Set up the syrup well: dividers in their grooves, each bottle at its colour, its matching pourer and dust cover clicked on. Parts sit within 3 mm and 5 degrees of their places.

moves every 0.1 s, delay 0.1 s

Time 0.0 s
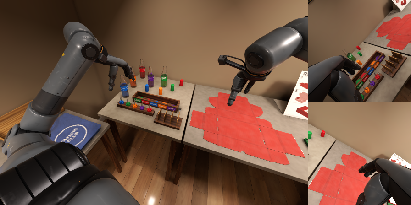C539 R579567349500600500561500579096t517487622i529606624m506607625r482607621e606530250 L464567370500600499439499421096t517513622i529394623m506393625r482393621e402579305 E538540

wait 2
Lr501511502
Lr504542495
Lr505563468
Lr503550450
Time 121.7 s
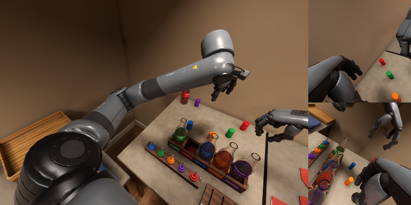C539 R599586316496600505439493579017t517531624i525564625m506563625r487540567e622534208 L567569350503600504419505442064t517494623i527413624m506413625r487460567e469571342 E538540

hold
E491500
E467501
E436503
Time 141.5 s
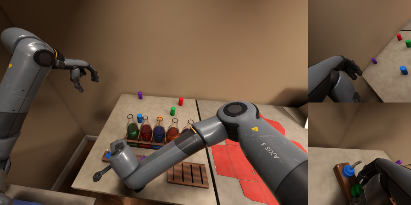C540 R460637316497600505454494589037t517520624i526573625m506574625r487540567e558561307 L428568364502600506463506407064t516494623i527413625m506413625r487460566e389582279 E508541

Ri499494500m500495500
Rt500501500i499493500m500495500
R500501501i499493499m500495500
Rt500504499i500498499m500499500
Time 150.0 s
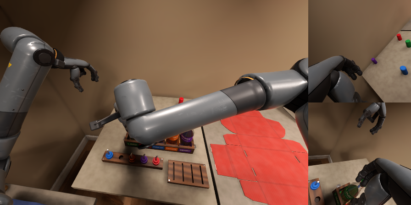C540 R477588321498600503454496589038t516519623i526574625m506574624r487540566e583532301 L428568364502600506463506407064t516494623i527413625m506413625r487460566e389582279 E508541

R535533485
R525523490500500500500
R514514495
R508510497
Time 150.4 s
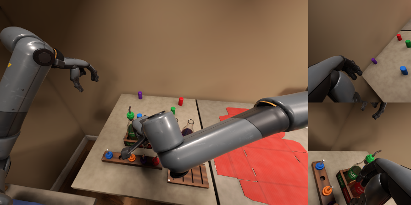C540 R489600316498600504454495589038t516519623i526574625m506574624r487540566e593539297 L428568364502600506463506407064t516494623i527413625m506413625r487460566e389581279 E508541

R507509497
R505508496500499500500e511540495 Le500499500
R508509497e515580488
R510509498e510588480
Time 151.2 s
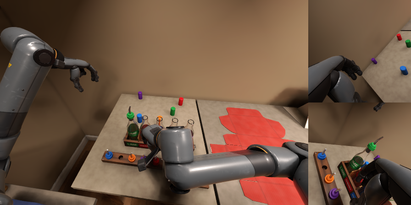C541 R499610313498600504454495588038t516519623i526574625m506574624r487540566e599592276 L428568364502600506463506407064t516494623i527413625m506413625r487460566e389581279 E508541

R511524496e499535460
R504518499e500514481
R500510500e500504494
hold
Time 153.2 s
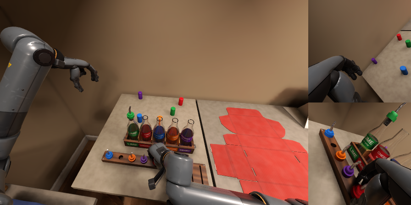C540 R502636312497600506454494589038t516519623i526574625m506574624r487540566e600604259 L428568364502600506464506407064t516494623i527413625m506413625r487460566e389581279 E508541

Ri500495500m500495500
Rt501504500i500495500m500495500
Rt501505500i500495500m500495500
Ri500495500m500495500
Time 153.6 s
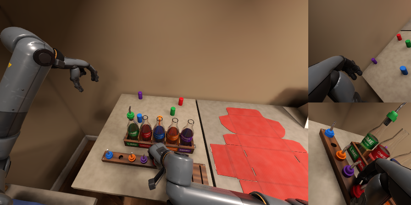C540 R502636312497600505454494589032t516520623i525569625m506569625r487540566e600604259 L428568364502600506463506407064t516494623i527413625m506413625r487460566e389582279 E508541

Rt501505500i500495500m500501500
Rt501505500i500501500m500501500
Rt501506500
Rt501504499i500497499m500498499
Rt501508498i499492498m500495498r500501499
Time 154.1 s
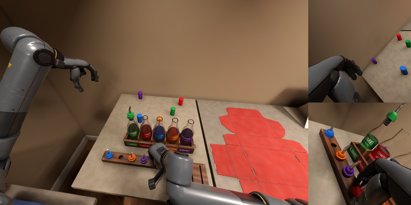C540 R502636312497600505454494589029t516523624i525567625m506568625r487540566e600604259 L428568364502600506463506407064t516494623i527413625m506413625r487460566e389582279 E508541

Rt501513497i499491498m500493498r500500497
Rt501514497m500493498
Rr500500497
Rm500495498r500500497
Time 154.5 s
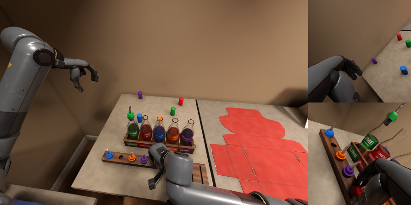C540 R502636312497600505454494589026t516523623i525565624m506566624r487540563e600604259 L428568364502600506463506407064t516494623i527413625m506413625r487460566e389581279 E508541

Rr500500497
Rr500500497
hold
R501498500r500501497
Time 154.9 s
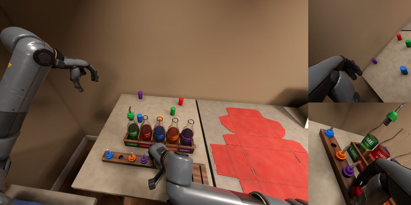C540 R502636312497600505454494589026t516523623i525565624m506566624r487540560e600604259 L428568364502600506463506407064t516494623i527413625m506413625r487460566e389581279 E508541

R501490500
R500479501
R499470503r500501499e497493516
R497464507
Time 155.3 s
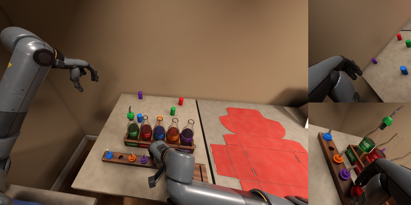C540 R502628312497600505454494589026t516524623i525565625m506566624r487541557e599603262 L428568364502600506463506407064t516494623i527413625m506413625r487460566e389581279 E508541

R494458514
R491455520
R490454523500499499500
R490454524
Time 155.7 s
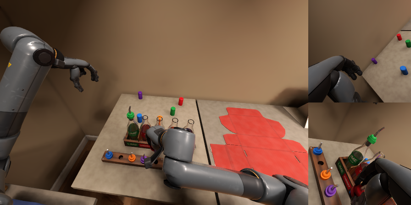C540 R499611319497600505454494589026t516524623i525565625m506566624r487542557e595600272 L428568364502600506464506407064t516494623i527413625m506413625r487460566e389581279 E508541

R490455524
R489455524e479477532
R489456525
R489459526
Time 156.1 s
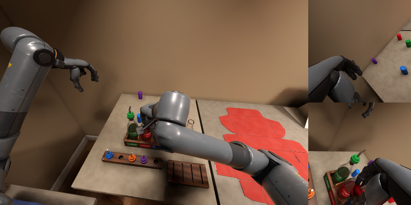C540 R494589331497600505454494588026t516524623i525565625m506566624r487542557e582589290 L428568364502600506464506407064t516494623i527413625m506413625r487460566e389582279 E508541

R490466525
R491476522
R493492517
R496506510
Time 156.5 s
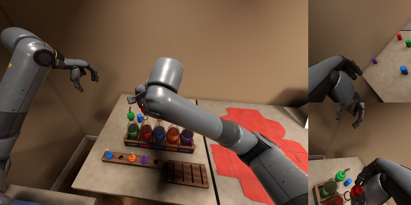C540 R489579341498600505454495588026t516524623i525565625m506566624r487542557e576582297 L428568364502600506464506407064t516494623i527413625m506413625r487460566e389582279 E508541

R499516504
R500517501
R501510500
hold
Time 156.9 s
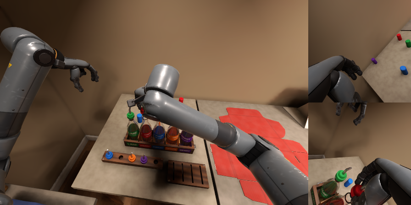C540 R489584342497600505454494588026t516524623i525565625m506566624r487542557e577585295 L428568364502600506463506407064t516494623i527413625m506413625r487460566e389582279 E508541

hold
R500504500497500500500
R500509500495500500500
R500511500
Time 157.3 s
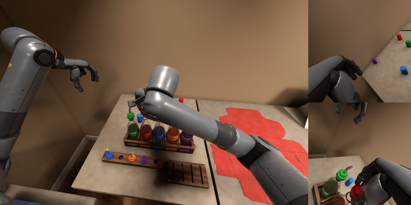C540 R489586342497600501454498589026t516524623i525565625m506566624r487542557e576585295 L428568364502600506463506407064t516494623i527413625m506413625r487460566e389582279 E508541

R500509500499500500500
R501505500
hold
Rt502509499i500495499m500497500r500501499
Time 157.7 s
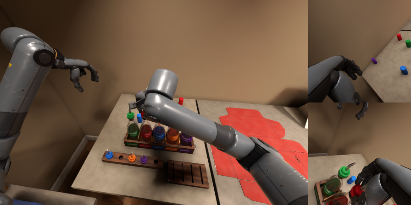C540 R489589342497600501454498589026t516524623i525565625m506566624r487542557e577586294 L428568364502600506463506407064t516494623i527413625m506413625r487460566e389582279 E508541

hold
R500501499t502512498i500493499m500496499r500501500
R500505499t502521494i499489497m500491497r500500501
R500510499t503527491i499485495m500488495
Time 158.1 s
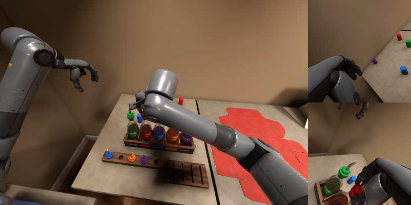C540 R489590342497600501454498589025t516524624i525565625m506566625r486543556e577587294 L428568364502600506463506407064t516494623i527413625m506413625r487460566e389582279 E508541

R500512500
R500512500t504528491i499483495m500486495
R500512500
R500515499t504531489i499482494m500485494
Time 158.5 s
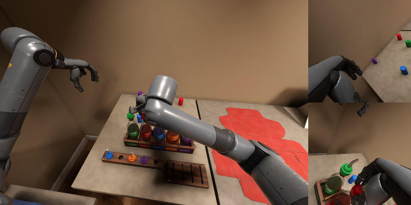C540 R489593342497600502454497589024t516525623i525565625m506566624r486543557e578589293 L428568364502600506464506407064t516494623i527413625m506413625r487460566e389582279 E508541

R500519499t505535486i498480493m500483493r500500499
R500522499t505538484i498478492m500481492
R500522500
hold
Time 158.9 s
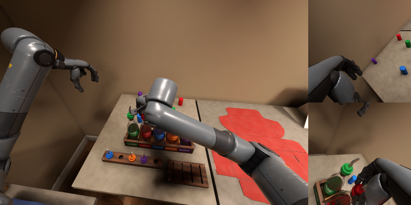C540 R489594343496600503454495589023t515526623i525565625m506566624r486543556e578589293 L428568364502600506463506407064t516494623i527413625m506413625r487460566e389582280 E508541

R500521499
hold
R500520500
R500514500
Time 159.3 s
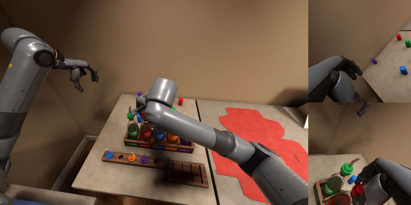C540 R489594343496600503454495589023t515526623i525565625m506566624r486543556e578589293 L428568364502600506463506407064t516494623i527413625m506413625r487460566e389582280 E508541

R500508499t504529490i499484495m500485495
R500506500t501510498i500494499m500495499
R500505500t500500499i500501500m500501500
R500503499t500499500i500501500
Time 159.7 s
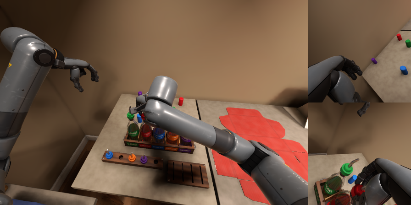C540 R489593342497600501454497589026t515524623i525566625m506567624r486543556e578589292 L428568364502600506463506407064t516494623i527413625m506413625r487460566e389582279 E508541

R500500499t500499500i500502500m500502500
R500493499t500499500i500502500m500502500
R500486500t500496500i501507500m500505500r500499502
R500477500t501496500i501507499m500507500r500499505
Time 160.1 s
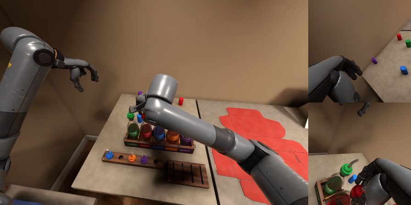C541 R489591342497600500454498589032t515522623i526570625m506571624r486542556e577587293 L428568364502600506464506407064t516494623i527413625m506413625r487460566e389581279 E508541

R500470500t502497500m500505500r500497506
R500468499i500502500m500501501r500498506
R499469499500499500500m500499500r500499505
R496477494500498500500t500500501r500500504
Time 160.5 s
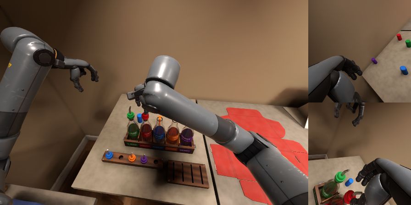C540 R489577342497600501453498588040t517519623i526575625m506575625r487540564e574581298 L428568364502600506464506407064t516494623i527413625m506413625r487460566e389582279 E508541

R493488486500497500500i500499500m500499500e495492505
R488502476501496500500
R483514468501494500500
R480523465501493500500
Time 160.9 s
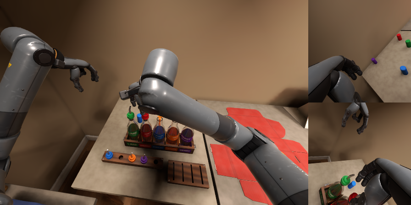C540 R484577332497600501447498585039t516519624i526574625m506574625r487540566e572581298 L428568364502600506463506407064t516494623i527413625m506413625r487460566e389581279 E508541

R481530466501493501500
R484537470501493501500
R487542476501493500500
R490546482501493500500
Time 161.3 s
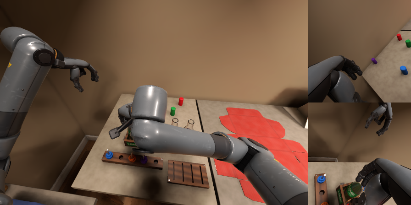C540 R476593319497600503439496579039t516519624i526574625m506574625r487540566e573590293 L428568364502600506463506407064t516494623i527413625m506413625r487460566e389581279 E508541

R493548487500493501500
R496547492500494501500
R499544496501494500500
R500535498501496500500
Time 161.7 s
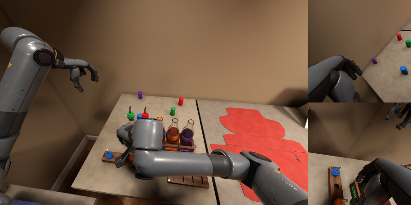C540 R474613315496600504431495572039t516519624i526574625m506574625r487540566e578597286 L428568364502600506463506407064t516494623i527413625m506413625r487460566e389581279 E508541

R500524499
R500512500500499500500
hold
R500500500
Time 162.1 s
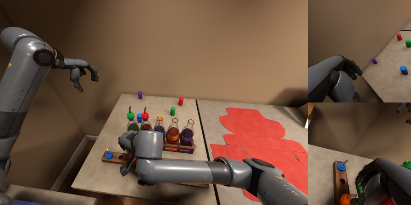C540 R474620315496600504430494571039t516519624i526574625m506574625r487540566e580599283 L428568364502600506463506407064t516494623i527413625m506413625r487460566e389581279 E508541

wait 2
R500506500e503499500
R500514500
R501519500
R501522499
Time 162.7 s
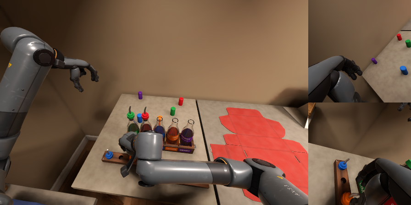C540 R474624315496600504430494571039t516519624i526574625m506574625r487540566e581599282 L428568364502600506463506407064t516494623i527413625m506413625r487460566e389582279 E508541

R500523499
R500523500
R500519500
R500513500
